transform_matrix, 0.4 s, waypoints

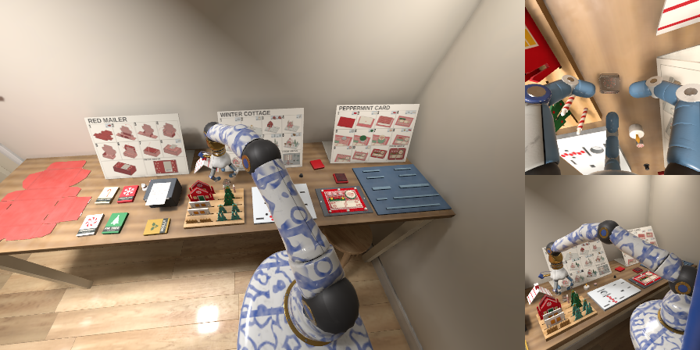R 604 277 59, -1 -1 -100, 68 -73 0, 46, tips 0 -32 133, 27 16 133, -27 15 133. Base. Head -5 49. Camera 18 145 726, 65 -6 -76, -9 -100 0
matrix: 0.734 0.679 -0.011 0.604 0.679 -0.734 -0.006 0.277 -0.012 -0.004 -1.000 0.059; gripper: 0.046; thumb: 0.000 -0.032 0.133; index: 0.027 0.016 0.133; middle: -0.027 0.015 0.133
base: 0.000 0.000 0.000
head: -0.086 0.858

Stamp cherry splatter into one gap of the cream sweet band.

matrix: 0.729 0.685 -0.004 0.599 0.685 -0.729 0.003 0.277 0.000 -0.005 -1.000 0.016; thumb: 0.000 -0.031 0.133; index: 0.025 0.015 0.133; middle: -0.025 0.015 0.133
